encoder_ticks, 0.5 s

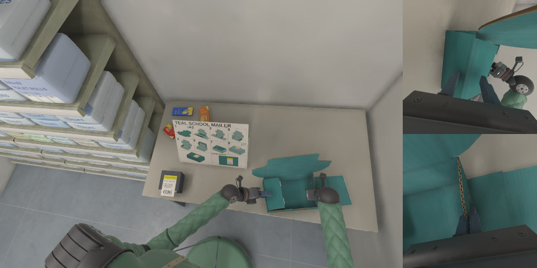R joints 12 34 -31 95 37 -70 -6, 699 -277 19, 25 17 -95, 56 -83 0, 4. L joints -10 6 -25 110 33 -51 50, 557 -85 87, 46 -69 -56, 31 -46 83, 47. Torso joints 939. Base. Camera 324 -118 1325, 27 36 -89, 50 -84 -19
2183,2439,1692,3133,2469,1251,1981,4,1934,2113,1758,3295,2428,1472,2615,47,939,0,0,2048

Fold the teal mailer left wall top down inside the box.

2180,2437,1692,3131,2465,1259,1982,0,2036,2028,1678,3245,2034,1073,2804,47,938,0,0,2048
